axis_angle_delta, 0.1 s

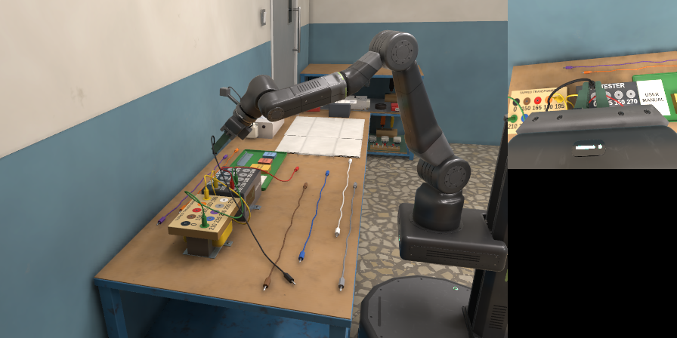R 727 218 212, 66 1 -75, 0 -100 -1, 11. Base. Camera 288 1344 628, 26 -89 -38, -96 -27 -3

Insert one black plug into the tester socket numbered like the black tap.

position: 0.8 0.0 -1.9; rotation: -0.01 -1.00 0.06 0.3; gripper: 0.0
base: 0.0 0.0 0.0
